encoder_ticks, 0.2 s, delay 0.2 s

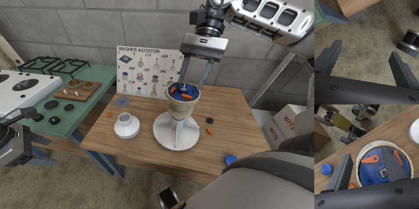R joints 103 73 -85 109 -48 100 -78, 325 -254 320, -29 45 -84, 84 55 0, 48. L joints 74 61 -82 111 -92 74 -28, 421 216 132, 6 -25 -97, -97 -24 0, 78. Torso joints 341. Base. Camera 112 -37 516, 63 -32 -71, -45 -89 0
3219,2880,1078,3291,1504,3186,1156,48,2887,2742,1117,3305,997,2887,1728,78,341,0,0,2048

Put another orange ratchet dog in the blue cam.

3219,2881,1078,3292,1504,3185,1156,48,2887,2742,1117,3307,996,2888,1729,78,341,-13,0,2015
